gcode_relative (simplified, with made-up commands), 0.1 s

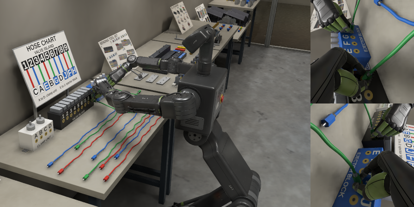R 678 -337 904, 62 3 -78, 0 100 4, 1, tips 20 35 124, 16 56 124, 7 45 62, -10 43 56, -22 42 51. L 675 -134 902, 61 -1 -79, -5 100 -4, 0, tips 14 -37 124, 18 -58 125, 7 -45 62, -10 -43 56, -22 -42 51. Base. Camera -320 1544 1804, 31 -85 -43, -93 -36 5

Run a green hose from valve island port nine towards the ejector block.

T1 G91 G1 X-0.6 Y0.0 Z0.7 A0.0 B0.0 C0.0 S0.0
T2 G91 G1 X-0.7 Y-0.1 Z0.6 A0.0 B0.0 C0.0 S0.0
